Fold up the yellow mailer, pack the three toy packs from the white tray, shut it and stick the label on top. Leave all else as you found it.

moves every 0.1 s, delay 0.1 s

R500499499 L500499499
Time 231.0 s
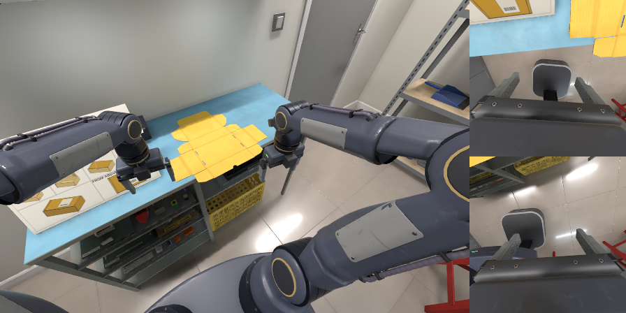C548 R536623343500600499593500538110e566534278 L435622332500600500592500539110e421537260 E477548

B501497501
B503490502
B506479504
L502500500 B509467506
B513457508
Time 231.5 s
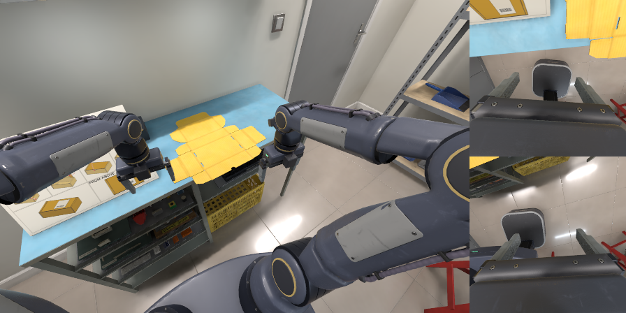C548 R536623344500600499593500538110e565534278 L436622333500600500592500539110e420537260 E477548

B515450509
B517443510
B519437512
B520433512
B520433512
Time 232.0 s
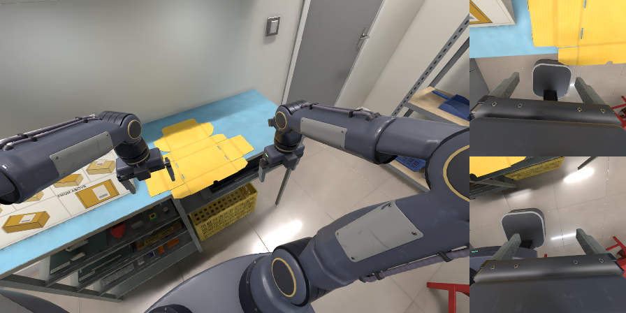C548 R535623344500600499592500538110e563534276 L435622332500600500592500539110e418537259 E477548

B520432512
B519436512
B518440512
B516447510
B514453509
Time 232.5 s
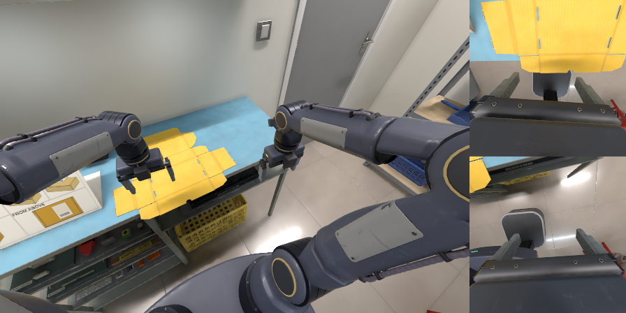C548 R535624343500600499592501538110e563534276 L435622332500600500592500539110e418537258 E477548

B512461507
B508471505
B505482503
hold
hold
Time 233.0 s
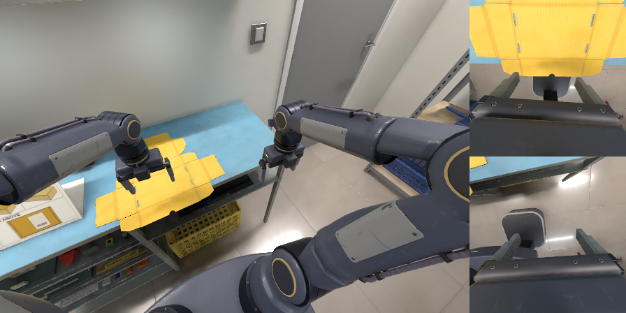C548 R535624343500600499592501538110e565534277 L435622332500600499592501539110e420537259 E477548

hold
hold
hold
hold
hold
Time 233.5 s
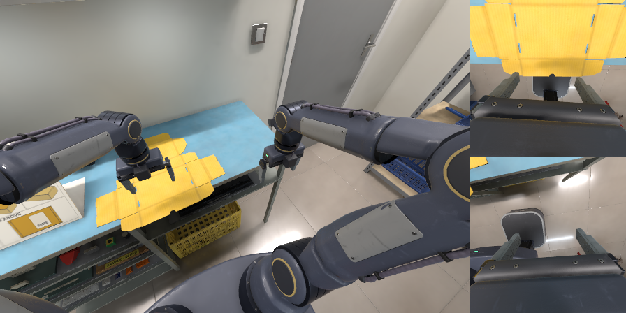C548 R536623343500600499592500538110e566534278 L435622332500600500592500539110e421537260 E477548

hold
E510500
E534501
E564501
E584502
E582502
E558501
